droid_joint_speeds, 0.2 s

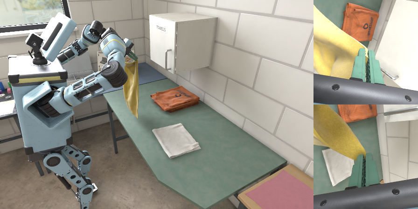R joints 123 27 -80 97 -107 93 -22, 529 -105 538, 69 0 -73, 73 0 69, 3. L joints 109 28 -60 99 -117 106 150, 528 136 541, 68 0 -73, 73 0 68, 4. Torso joints 512. Base. Camera -2 -1214 950, 45 73 -52, 85 -53 -1

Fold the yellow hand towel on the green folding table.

[0.00, 0.00, 0.00, 0.00, 0.00, 0.00, 0.00, 1.00, 0.00, 0.00, 0.00, 0.01, 0.00, 0.00, 0.00, 0.98, 0.000, -0.068, -0.054, -0.09]
